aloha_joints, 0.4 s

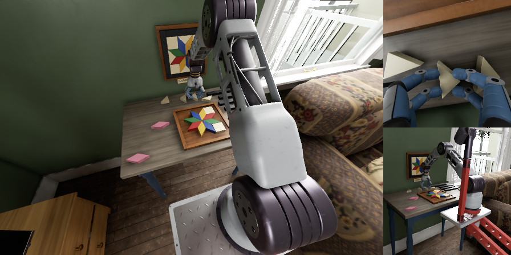R joints 5 55 74 0 51 -86, 986 -63 13, 0 0 -100, 17 99 0, 21, tips 19 -20 130, 18 17 131, -18 17 131, -18 -17 131. Torso joints 354. Camera 305 167 541, 62 -19 -76, -29 -96 0
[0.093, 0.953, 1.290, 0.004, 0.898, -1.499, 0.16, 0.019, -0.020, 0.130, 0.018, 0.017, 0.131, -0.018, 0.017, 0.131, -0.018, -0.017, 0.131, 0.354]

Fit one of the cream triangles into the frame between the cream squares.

[0.100, 0.873, 1.346, 0.004, 0.922, -1.510, 0.05, 0.019, -0.011, 0.125, 0.018, 0.001, 0.122, -0.018, 0.001, 0.122, -0.018, -0.001, 0.121, 0.354]
